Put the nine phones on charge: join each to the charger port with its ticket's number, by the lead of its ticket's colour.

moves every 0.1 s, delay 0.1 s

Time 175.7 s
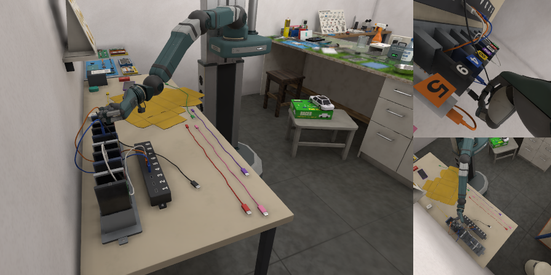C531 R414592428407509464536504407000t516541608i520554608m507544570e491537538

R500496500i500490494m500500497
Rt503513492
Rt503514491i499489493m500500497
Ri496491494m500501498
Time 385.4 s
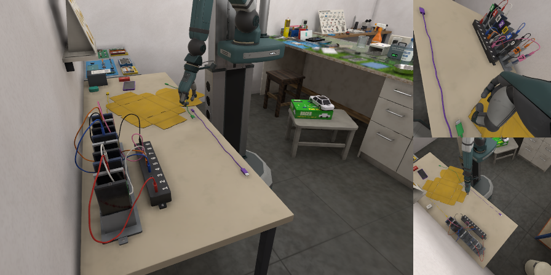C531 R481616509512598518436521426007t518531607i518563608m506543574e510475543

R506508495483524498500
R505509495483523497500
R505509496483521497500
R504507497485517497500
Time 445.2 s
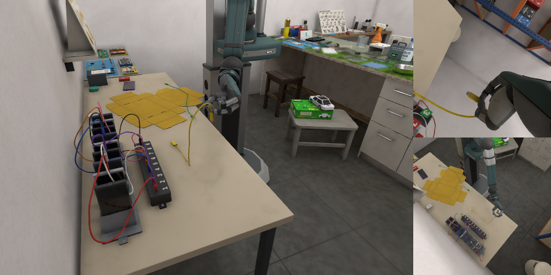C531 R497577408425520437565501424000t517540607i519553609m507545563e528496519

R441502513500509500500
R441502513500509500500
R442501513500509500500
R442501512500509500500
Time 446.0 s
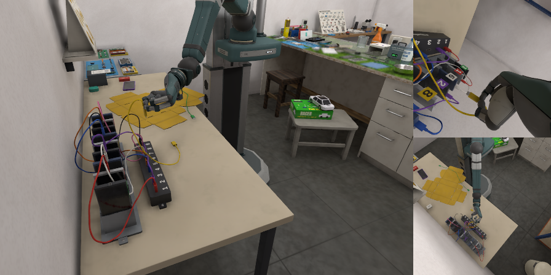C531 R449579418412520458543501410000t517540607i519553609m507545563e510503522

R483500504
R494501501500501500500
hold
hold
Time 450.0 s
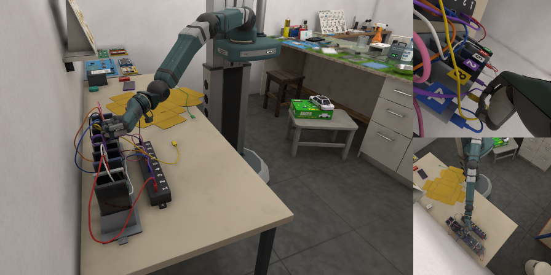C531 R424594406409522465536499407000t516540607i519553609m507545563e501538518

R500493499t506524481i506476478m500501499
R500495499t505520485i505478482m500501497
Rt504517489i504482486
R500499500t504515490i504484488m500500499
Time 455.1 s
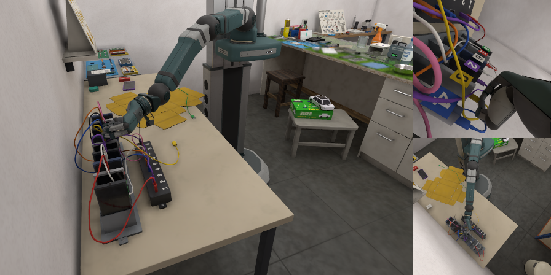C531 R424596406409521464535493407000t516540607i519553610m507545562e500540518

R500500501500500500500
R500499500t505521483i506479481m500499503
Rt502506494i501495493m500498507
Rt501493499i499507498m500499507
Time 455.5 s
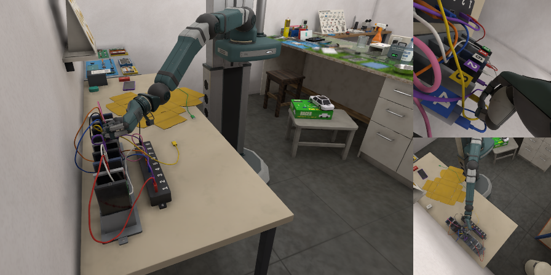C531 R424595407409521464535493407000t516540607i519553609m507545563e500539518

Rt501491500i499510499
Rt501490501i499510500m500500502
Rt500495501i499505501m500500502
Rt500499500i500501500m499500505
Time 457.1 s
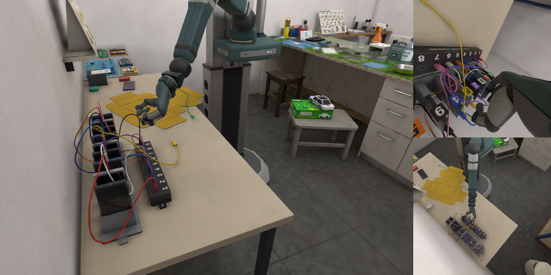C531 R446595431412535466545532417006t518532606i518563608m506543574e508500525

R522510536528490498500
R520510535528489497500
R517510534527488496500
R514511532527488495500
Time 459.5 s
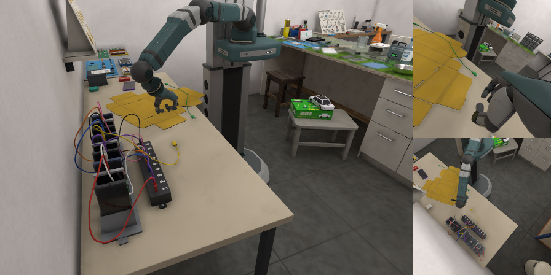C531 R458618488482597517584506554006t518532606i518563608m506543574e494526523

R501500498 B536500496
R501501497501500500500 B548500494
B556500493
B558499492
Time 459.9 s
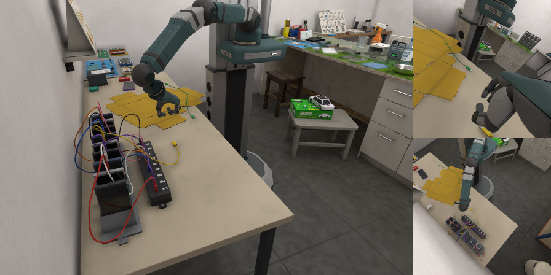C531 R462618477482597517584506553006t518532606i518563608m506543574e498526512

R501500500 B557499492
B551500495
B541500498
B527500497
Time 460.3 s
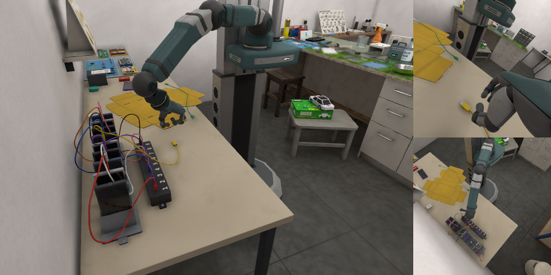C531 R468618456482597518585506552006t518532606i518563608m506543574e505526490

B512500498
hold
hold
hold
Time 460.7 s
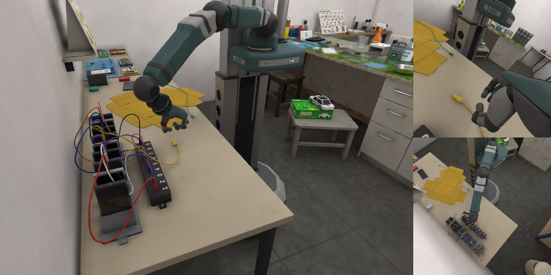C531 R470618450482597518586506551006t518532606i518563608m506543574e507526484

hold
hold
hold
R500510507501502500500
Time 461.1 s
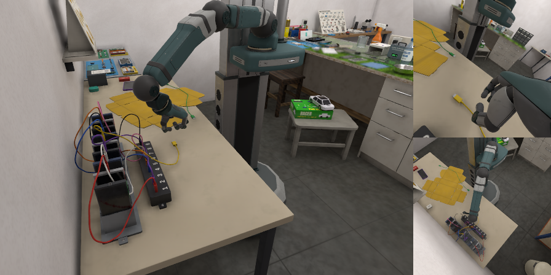C531 R470618450482597518586506551006t518532606i518563608m506543574e507526484

R500522514502504501500
R499531519502505501500
R499534520502506501500
R500534516
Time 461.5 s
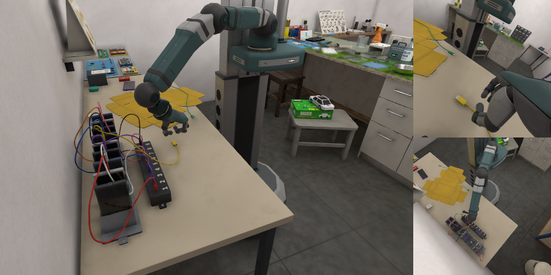C531 R470626455483596521588506547006t518532606i518563608m506543574e505529485

R500530509501502501500
R501524503
R501518501
R500512500500500500500
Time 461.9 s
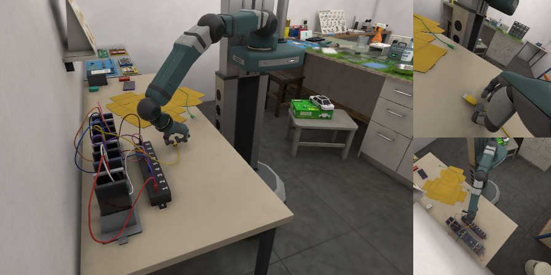C531 R470639460483596524590505543006t518532606i518563608m506543574e504537486

R500508500
R500504500
hold
hold
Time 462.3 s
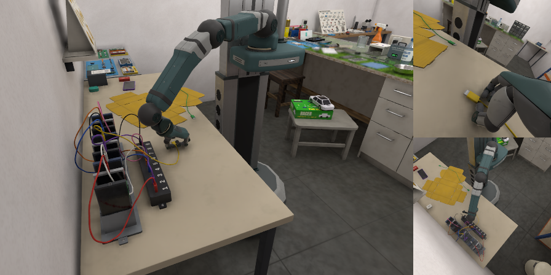C531 R470642460483596524590505543006t518532606i518562607m506543574e503541485

R500501499
R499501499t500504500i500496501
hold
R500501499t500504500i500495501
Ri501495500
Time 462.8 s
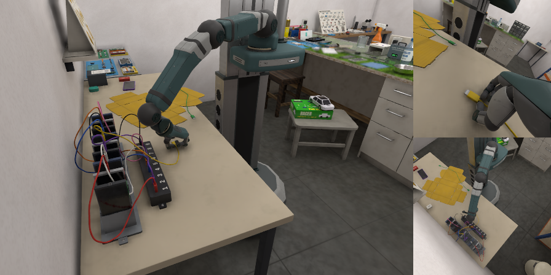C531 R470642460483596524590505543001t518535607i518559608m506543574e503541486

Rt500502500i501495500
Ri501495500
Rt500497500i500496500
Rt500501498i500497498
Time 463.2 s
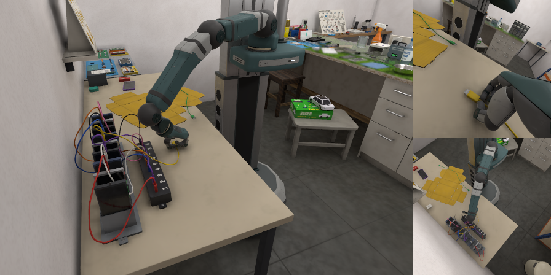C531 R470642459483596524590505543000t518536607i519553608m506543574e503541485

Rt500502498m500500499
Ri500498499m500500498
R500499500t500503499
Rm500500498
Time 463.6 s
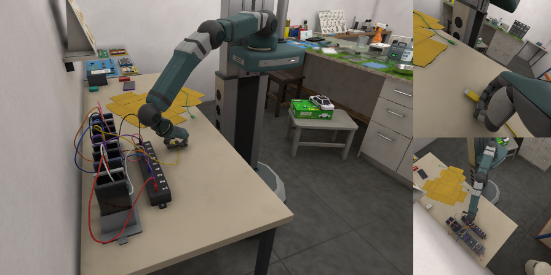C531 R470643459483596524590505543000t518537605i519553607m506543573e503541485

hold
Rt501504499i501497499m500500498
Ri501496498m500500498
hold
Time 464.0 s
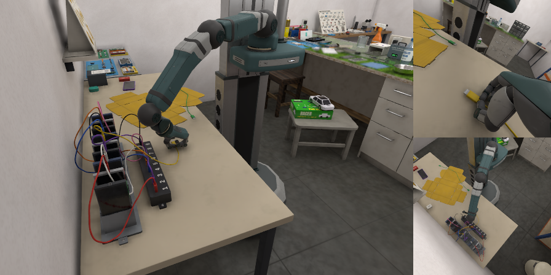C531 R470642459483596524590505543000t518537606i519552607m506543570e503541485

Rt500502499i500499499m500501500
R500501500t500498500i499505500m500500502
Rt500495500i499509500m500499503
R500501500t500494501i499510501m500499503
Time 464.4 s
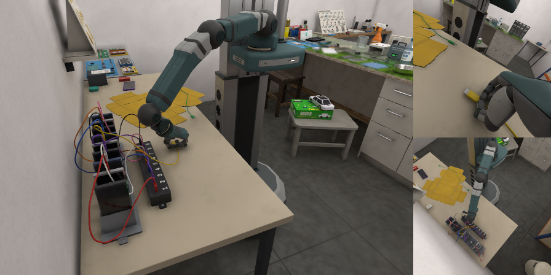C531 R470643459483596524590505543000t518536606i519556607m506543572e503541485

Rt500504501i500497501m500500503
Rt500504500i500497501
Rt500504500m500501501
Rt500503500i500496501
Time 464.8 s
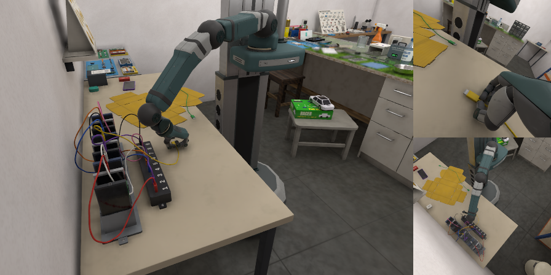C531 R470642459483596524590505543000t518537606i519556607m506543574e503541486

Rt500502500
Ri500496500
Rt500503498i501496498
Ri501496498m500500498
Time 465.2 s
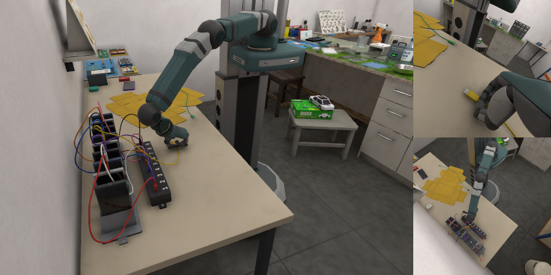C531 R470642459483596524590505543000t518538607i519553608m506544574e503541485

hold
Rm500500498
R500501500t500503498i500496498
Rt501504498i501495498m500500499
hold
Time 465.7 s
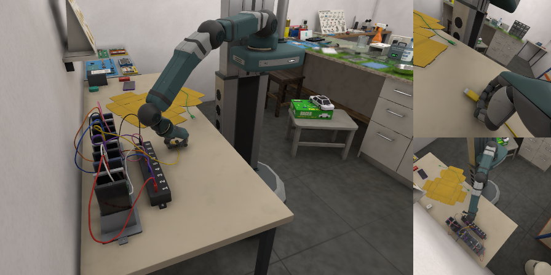C531 R470642459483596524590505543000t518538606i519553608m506544572e503541485

Rt501505497i501494497m500500498
hold
Rt501507496i501493496
R500500500
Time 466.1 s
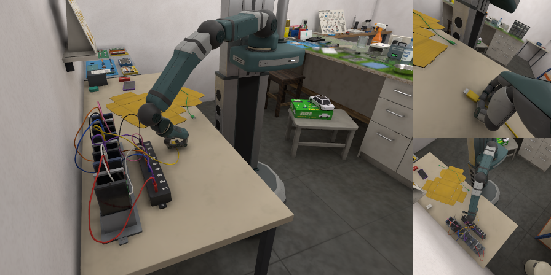C531 R470642459483596524590505543000t518538606i519552608m506544570e503541485

R500499500
R500497500t501509495i501492495m500500499
R500494500i501491495
R501490500t501510495m500500497
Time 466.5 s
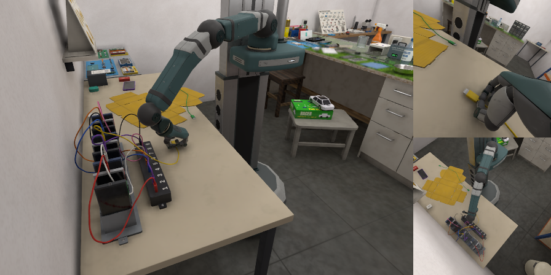C531 R470642459483596524590505543000t518538606i519552608m506544570e503540486

R501486499499500501500t501511494i502490494
R501482498497502506500i500490493m500500497
R502480497494505511500t501512493i500489493m500501498
R504476496491508516500t502513493i502488492m500501498
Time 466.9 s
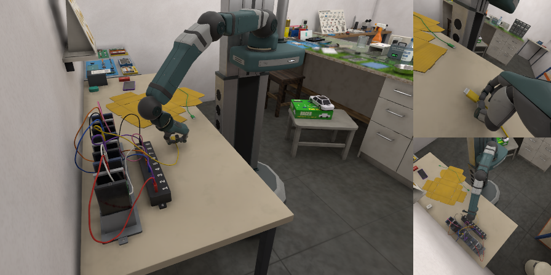C531 R470635459478595521591512541000t517538606i519552608m507544567e505526486

R505472495488509518500i502488492
R505470495486510518500t502514492i502487491
R505472495485511518500t502515491
R505475493485511517500i503486490
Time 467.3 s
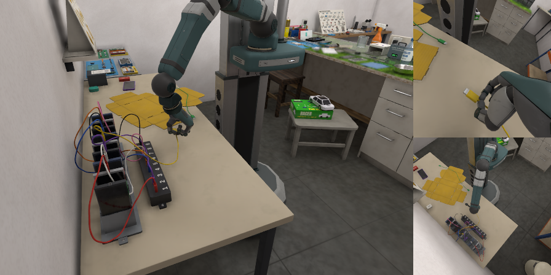C531 R471625456458590510589539526000t517538606i520552608m507545565e510506489

R506477491484511516500m500500499
R506480490483511515500m500500498
R506482488482510514500t503515491
R506485487481510513500
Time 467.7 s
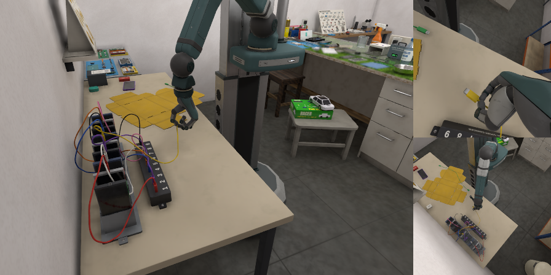C531 R473615452438578498578562499000t517538606i519552608m507545564e519488495

R507486486479510512500
R507488484478509511500
R508490483478509510500
R508491483477509508500t503516490i503485489
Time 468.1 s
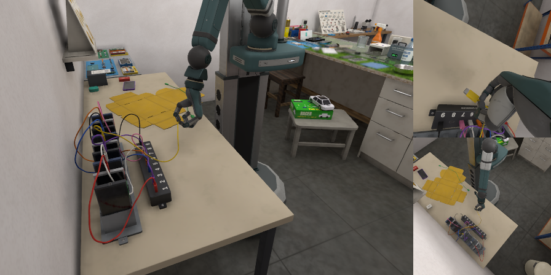C531 R475607445423562485562569463000t517538607i519552608m507545563e526480499

R507490483477508508500t503519488i504482487
R507490483476507507500t503516490i503485489m500501499
R507491483476506506500t504519488i504482487
R507491483475506505500t504521485i505480484
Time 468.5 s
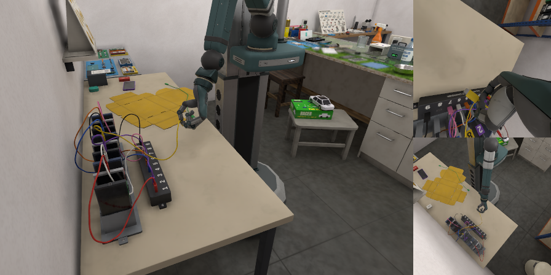C531 R478603438416548477551559437000t517538607i519552608m507545563e528479498

R507490483475505504500t504522485m500500501
R507490483475504503500t504522484m500499501
R507491484474503502500t504523484i505479483m500499502
R506492485475502502500t504523483
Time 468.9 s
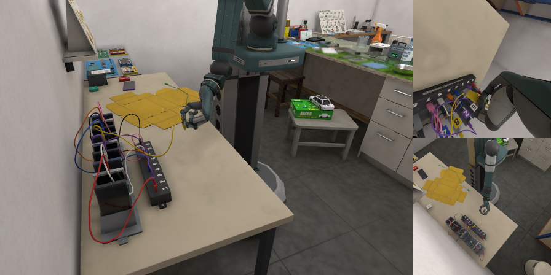C531 R481598430411533468542530414000t517538607i519552608m507545563e528485492

R505492486477501502500t504524483i505478482
R504493488482500501500t505524482
R504496492487500501500t505525482i506477481
R502498496493500501500t505525481i506477480
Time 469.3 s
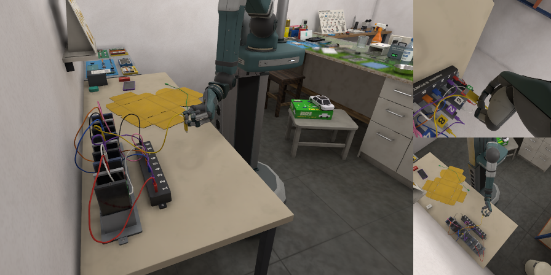C531 R483595425410521462540503408000t517539607i519552609m507545564e526493486

Rt504522484i505479483m500501499
Rt503519487i504482486m500501498
R500500500500500500500t503516490i503485489
B499500500
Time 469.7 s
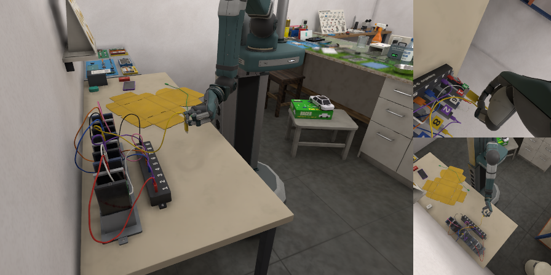C531 R483594424410519461540500408000t517539607i519552609m507545563e526493486

B491500501
B478500503
B463500505
B451500506
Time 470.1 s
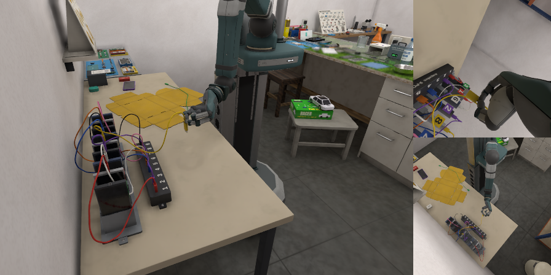C531 R481595429410519461540500408000t517539607i519552609m507546562e524493494

B444500507
B444499508
B448499508
R501500499 B457500504
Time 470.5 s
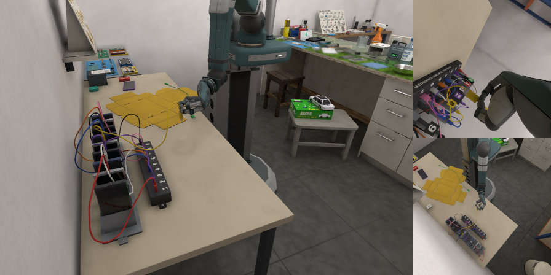C531 R476594447411519459542500409000t517539607i519552609m507545562e518493510

B470500501
B486500502
hold
hold
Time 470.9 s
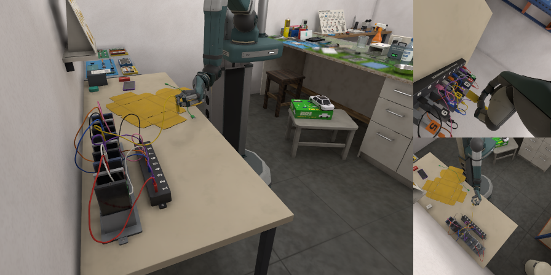C531 R473594459411519458543499410000t517539607i519552609m507545562e514493522

hold
hold
hold
hold
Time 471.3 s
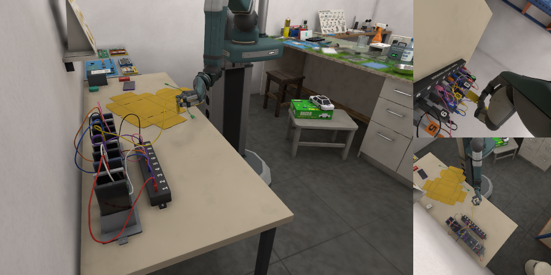C531 R473594459411519458543500410000t517539607i519552609m507545562e514493522

hold
hold
R487500494500502500500
R473500488501503501500
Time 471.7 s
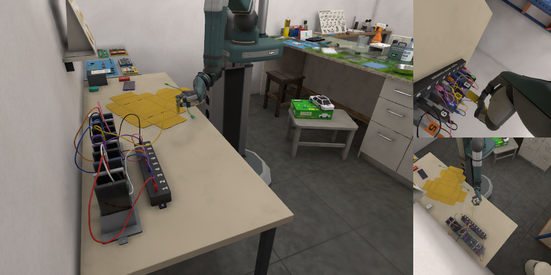C531 R473594459411519458543500410000t517539607i519552609m507545562e514493522

R462501483501504501500
R457503480501505501500t503519488i503483487
R456509478501504501500t504521485i504480484
R459517477501504501500t504524482i505478481
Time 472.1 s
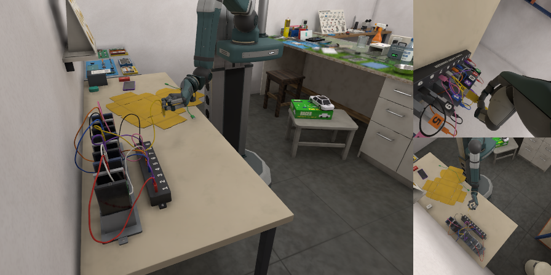C531 R458595452409518463537501407000t517539607i519552609m507545562e509497522

R466527477t505526479i506476478
R475535479501502500500t506528477i507474476
R485536484t506529475i507474474
R492533489
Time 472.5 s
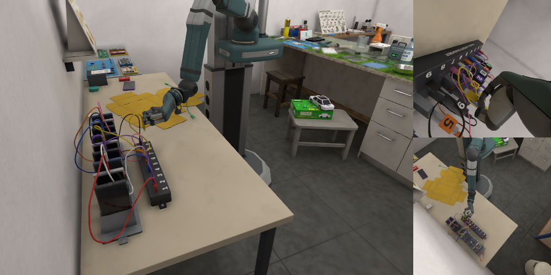C531 R443606442407518468533503406000t517539607i519552609m507545562e502512519

R497525494
R500517497
R501508499t506528477i507474476
Rt505525480i506477479m500500499
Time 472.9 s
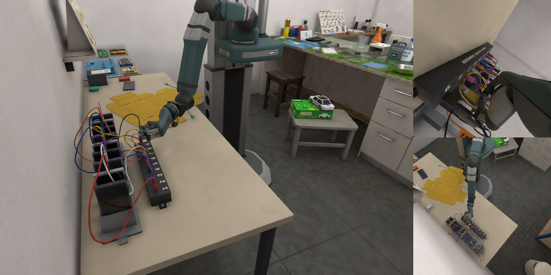C531 R440617439407518468533503406000t517539607i519552609m507545562e500524516

Rt504522484i505479483m500501498
Rt503518488i504483487
Rt503516490i503485489
Rm500499501
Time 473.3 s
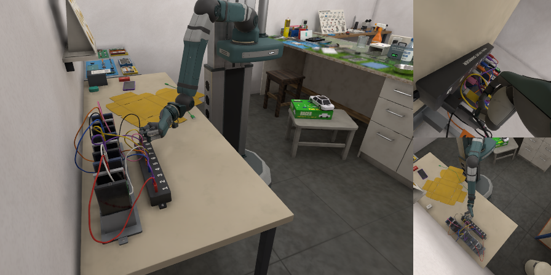C531 R440617439407518468533503406000t517539607i519552609m507546561e500524516

R501503500
R501507501
R502509501
R501507501
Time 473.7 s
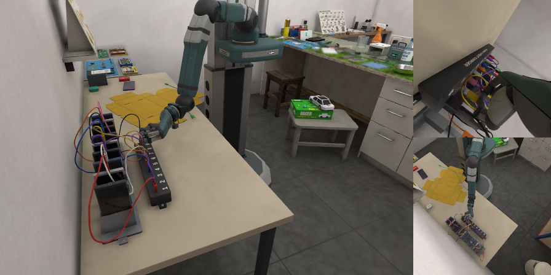C531 R441619440407518468533503406000t517539608i519552609m507545561e500525516

R501505500
R500504500
R500504500
R500504500
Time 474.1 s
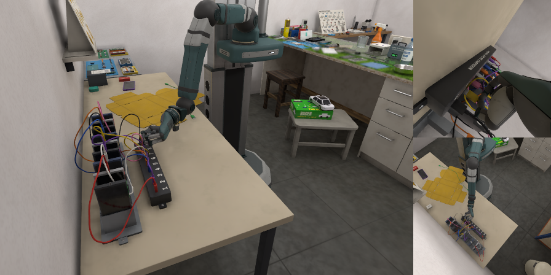C531 R441621440407518468533503406000t517539608i519552609m507545561e500528515

R501504500500500500500t503518488i503483487m500500501
Rt504520486i504481485
R500504500t505523483i505479482
Rt505525480i505477479
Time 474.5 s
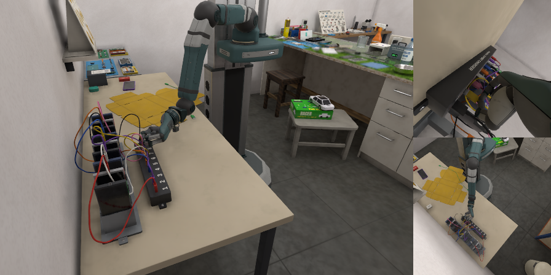C531 R441622440407518468533502406000t516539607i519552609m507545562e500528515

Rt506528478i506475477
Rt507529475i507473474
R500502501
R500500501
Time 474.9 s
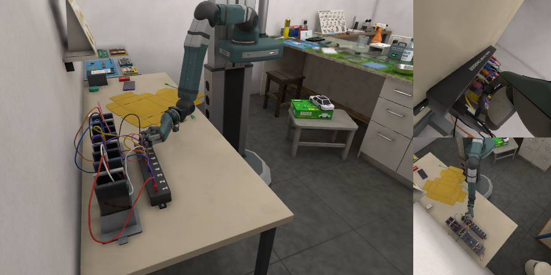C531 R441622440407518468533502406000t516539607i519552609m507545562e500528515

R500498500
R499498498
R499499498t506527478i506475477
R499501499t505524482i505478481m500501498
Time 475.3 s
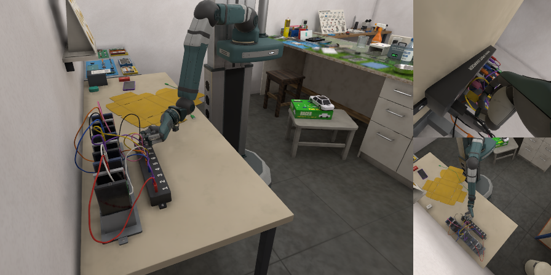C531 R441621439407518468533503406000t516539608i519552609m507545562e500528515

R499503500t504520486i504481485
R500504500t504516489i504484488
R500503500m500499500
Rt504519487i504482486m500499501
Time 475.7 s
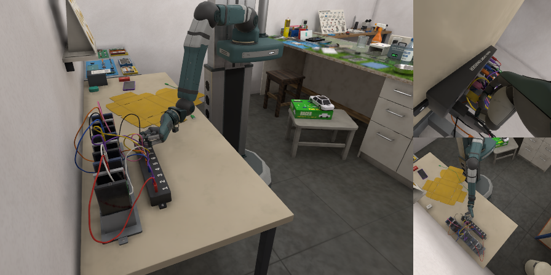C531 R441622439407518468533503406000t516539608i519552609m507546560e500528515

Rt505522484i505480483m500499502
Rt505524482i505478481
Rt506526479i506476478
R500504501t507530475i507473474
R500507501
R501509501
